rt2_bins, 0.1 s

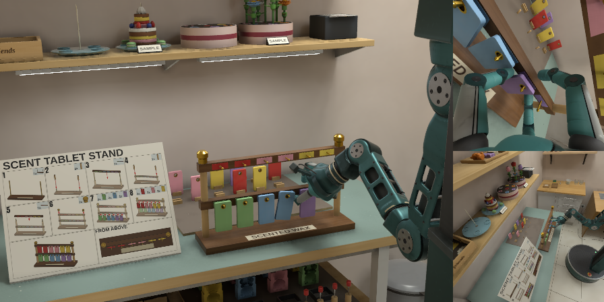R 552 180 120, 85 21 -49, 45 -78 44, 51, tips 0 -37 152, 24 14 150, -31 18 152. Base. Camera -902 511 667, 96 -7 -28, -8 -100 -3

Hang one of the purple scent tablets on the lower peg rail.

0 121 126 133 128 128 128 164 128 127 128 130 129 128 127 129 128 128 128 128
